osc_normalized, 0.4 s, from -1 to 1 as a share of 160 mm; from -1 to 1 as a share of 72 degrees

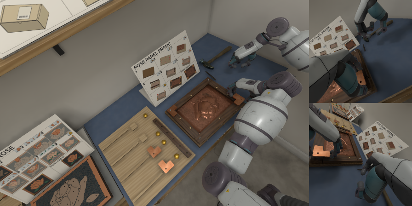R 682 -345 905, 0 0 -100, 53 85 0, 11, tips 24 36 133, 26 81 135, 8 54 93. L 541 -218 870, 2 3 -100, -99 -14 -2, 55, tips 21 -19 153, 30 -94 154, 5 -95 154. Base. Camera 341 328 1607, 52 -16 -84, -52 -84 -16

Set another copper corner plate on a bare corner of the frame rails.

[0.000, 0.000, 0.000, 0.000, 0.000, 0.000, 0.81, 0.000, 0.000, 0.000, 0.000, 0.000, 0.000, 0.000, 0.000, 0.000, -0.002, -0.005, -0.013, -0.009, 0.003, 0.000, 0.33, 0.000, 0.000, 0.000, 0.000, 0.000, 0.000, 0.000, 0.000, 0.000, 0.000, 0.000, 0.000]
